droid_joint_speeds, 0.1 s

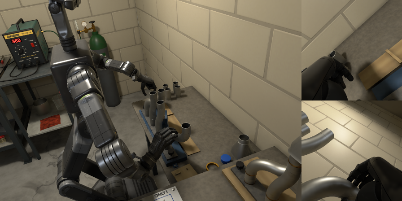R joints 17 69 -90 100 69 89 -31, 323 -299 164, 94 27 -19, 15 18 97, 31, tips 16 21 125, 22 67 126, 4 68 125, -12 68 121, -27 65 110. L joints 26 52 -56 131 17 -78 62, 361 182 126, 1 1 -100, -100 7 0, 26, tips 15 -18 124, 15 -75 125, 6 -43 75, -10 -40 66, -21 -39 60. Torso joints 368. Base. Camera 69 -1062 876, 19 82 -53, 94 -31 -13

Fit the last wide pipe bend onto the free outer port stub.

[0.00, 0.00, 0.00, 0.00, 0.00, 0.00, 0.00, 0.83, 0.000, 0.000, 0.000, 0.000, 0.000, 0.000, 0.000, 0.000, 0.000, 0.000, 0.000, 0.000, 0.000, 0.000, 0.000, 0.00, 0.00, 0.00, 0.00, 0.00, 0.00, 0.00, 0.73, 0.000, 0.000, 0.000, 0.000, 0.000, 0.000, 0.000, 0.000, 0.000, 0.000, 0.000, 0.000, 0.000, 0.000, 0.000, 0.000, 0.000, 0.000, 0.00]
